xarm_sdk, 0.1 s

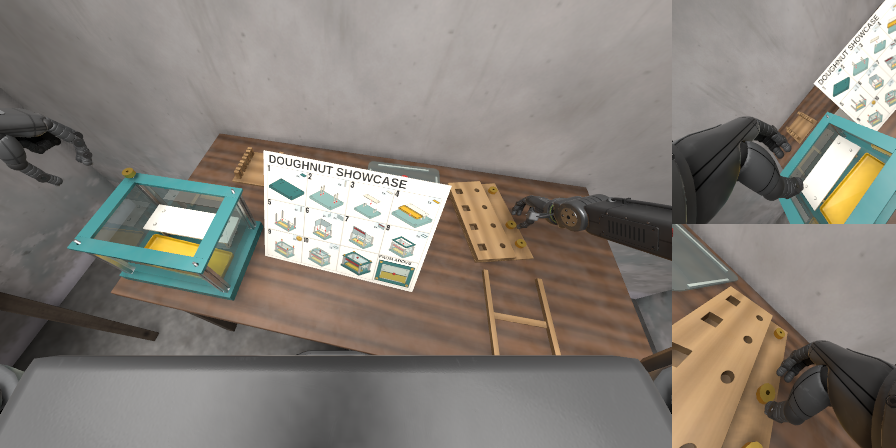R 516 -533 52, 0 1 -100, 98 -19 0, 34, tips 13 16 105, 20 62 105, 5 63 105, -8 34 56, -18 33 50. L 395 409 386, 1 1 -100, -91 41 -1, 34, tips 13 -16 105, 20 -62 105, 5 -63 105, -8 -34 56, -19 -34 49. Base. Head 0 58. Camera 121 -1 667, 52 0 -85, 0 -100 0
right.set_servo_cartesian([516.0, -533.3, 52.2, -180.0, -0.5, 79.2])
right.set_gripper_position(358)
right.move_thumb(12.7, 15.9, 104.5)
right.move_index(19.8, 62.4, 105.5)
right.move_middle(5.0, 62.7, 104.9)
right.move_ring(-8.2, 33.6, 55.8)
right.move_little(-18.3, 32.8, 50.1)
left.set_servo_cartesian([394.5, 409.3, 386.1, -179.7, 0.9, -114.4])
left.set_gripper_position(357)
left.move_thumb(12.8, -16.0, 104.7)
left.move_index(20.0, -62.3, 105.0)
left.move_middle(5.0, -62.6, 104.9)
left.move_ring(-8.5, -33.6, 55.6)
left.move_little(-18.5, -33.8, 49.0)
base.move(0.0, 0.0, 0.0)
head.move(0.0, 58.3)

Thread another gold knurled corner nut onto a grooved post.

right.set_servo_cartesian([516.5, -534.2, 48.7, -179.9, -0.1, 78.9])
right.move_thumb(12.9, 15.8, 104.6)
right.move_ring(-9.0, 33.6, 55.4)
right.move_little(-18.1, 32.8, 50.1)
left.set_servo_cartesian([391.5, 407.3, 387.9, -179.7, 0.4, -114.7])
left.move_thumb(12.9, -16.1, 104.7)
left.move_index(19.9, -61.5, 105.0)
left.move_middle(5.0, -63.1, 104.9)
left.move_ring(-8.5, -33.6, 55.7)
left.move_little(-18.4, -34.2, 48.4)
